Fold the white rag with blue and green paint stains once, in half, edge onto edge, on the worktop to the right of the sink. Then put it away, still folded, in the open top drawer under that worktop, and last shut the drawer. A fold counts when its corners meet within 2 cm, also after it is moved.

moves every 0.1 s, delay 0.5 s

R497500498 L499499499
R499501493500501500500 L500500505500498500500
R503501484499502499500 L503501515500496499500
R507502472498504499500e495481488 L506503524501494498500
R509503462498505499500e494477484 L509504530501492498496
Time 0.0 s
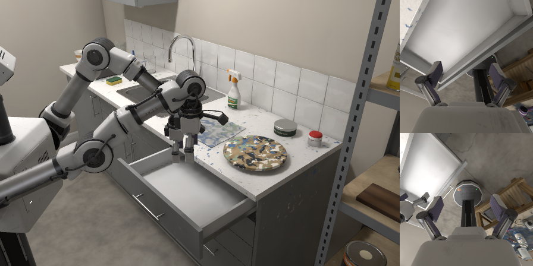C529 R495635462500600500491500400096e430619439 L480677525500600500491500400096e415578531

R507504455497506499500 L511505536501490498500
R504506450497506499500 L513506544501488498493
R499508449497505499500 L514507550502487497500
R494508449497504499500 L515507554502486497500
R488509450497504499500 L515507555502486497500
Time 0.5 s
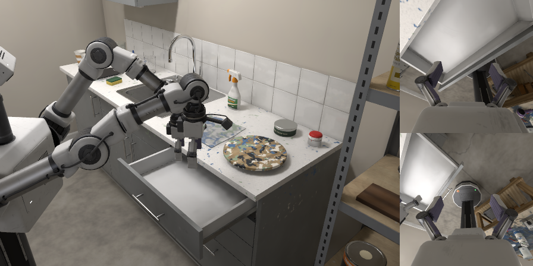C529 R498636455500600498487498401096e429614437 L482678532501600500497500400096e416578536

R484510452498503499500 L515507555503486497496
R480512454498502499500 L515508554503486497500
R476513456 L516507553503485496500
R471515459499501501500 L516507554502485496500
R467516463500500501500 L516507554502486497496
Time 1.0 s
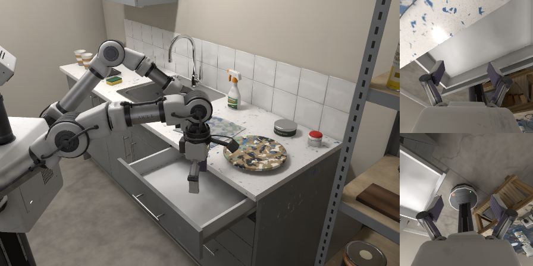C529 R500640430501600494478494403096e422599427 L489682556504600501518500402089e419584557

R464518468500499501500 L516508555503486497500
R461519472500498501500 L516508555503485497500
R458519476500497501500 L516507553503486497500
R456519481501496501500 L515506551502487497497
R454520485502496501500 L512505543502488497500
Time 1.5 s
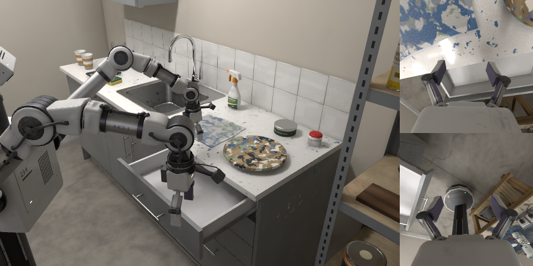C529 R489647408500600492475493403096e411584417 L497686583508600505542501409082e422595575

R454520489502495501500 L509503532502491497500
R454519493503495501500 L506502523502494498500
R455518497503494501500 L505501517502495498500
R461515500503495501500 L504501514502496498500
R469512501502496501500 L504501513501496499500
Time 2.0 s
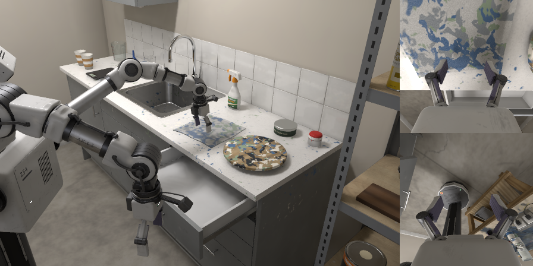C529 R469657396500600494480494402096e397573407 L506691610510599509562501422078e427610583

R480507501 L502501510
R490503500501499501500 L501500505
R497500499
hold
hold
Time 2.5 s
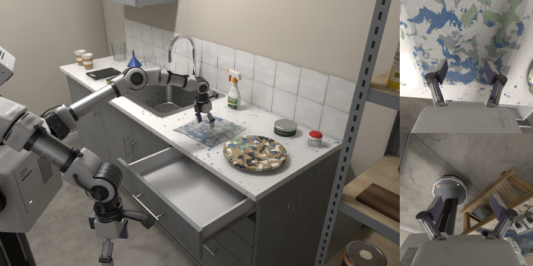C529 R448666394500600499489499401096e384567399 L509692621512599512570500429078e431619585

hold
hold
R498499499 L497498498
R498499498 L497497497
L497497498
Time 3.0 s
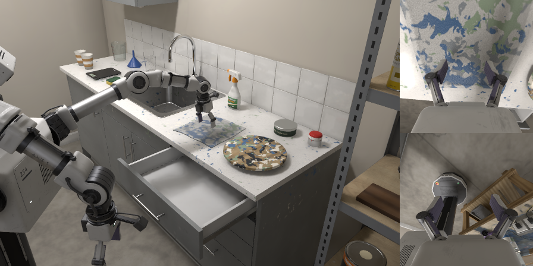C529 R445668395499600500491500400096e381566397 L510693624512599512571500430078e432623585

hold
hold
L498509500
L497517501500499499500
L497520501
L497516500
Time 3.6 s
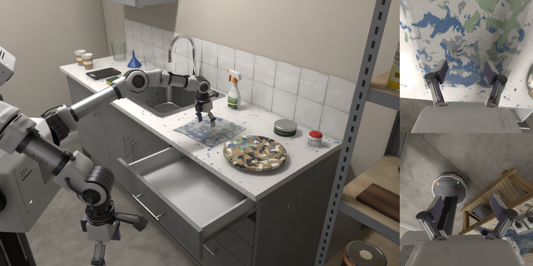C529 R444668394499600500491500400096e381566397 L509692623512599512571500430078e432622585

L498514499
L496512498
L488507494500501500500
L477504488500503501497
L469504484500505501500
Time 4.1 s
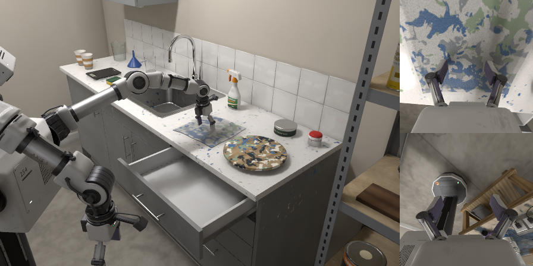C529 R445668394499600500491500400096e381566397 L509698624512598512572500430078e432624586

L465504482500505501500
L464504482500505501500
L466504482500505501500
L472503485499504501500
L479503488499503501496
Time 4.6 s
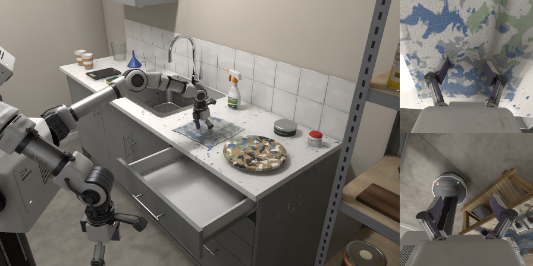C529 R444668394499600500491500400096e381566397 L505702622513598513571500429078e429621588

L488503494500502501490
L494500497500501501508
L496490501
L496477507500500501490
L491475522498500503490
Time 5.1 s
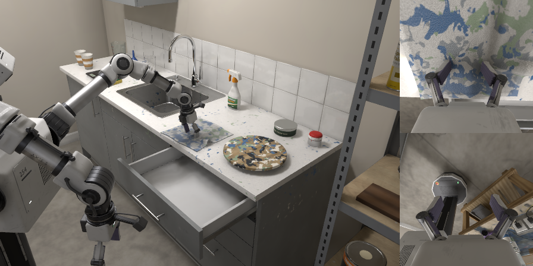C529 R444668394499600500491500400096e381566397 L490702613514598512565500424074e415609597

L484481537496500505478
L481490548495500506500
L481494550496499506478
L483496545496499506500
L485496538497500505496
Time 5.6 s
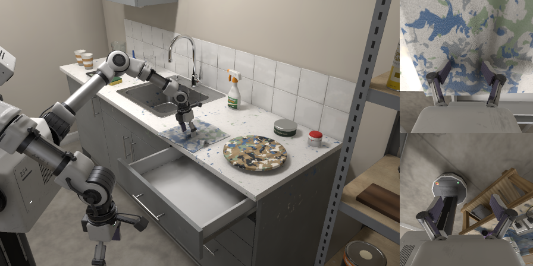C529 R445668395499600500491500400096e381566397 L487699613513599511563500423070e411607599

R498500498 L488496528498500504500
L491497520
L495497510
L498498503500500501500
hold
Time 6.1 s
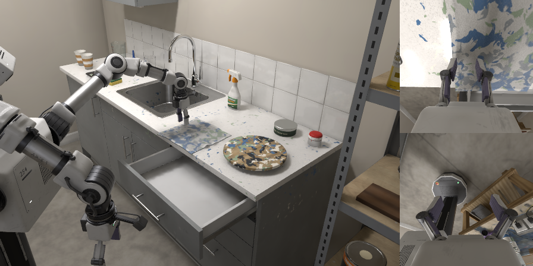C529 R444668395499600500491500400096e381566396 L479694635504600502564499423041e406614607

hold
hold
L498506496501498500500
L499513493501497500500
L499515493
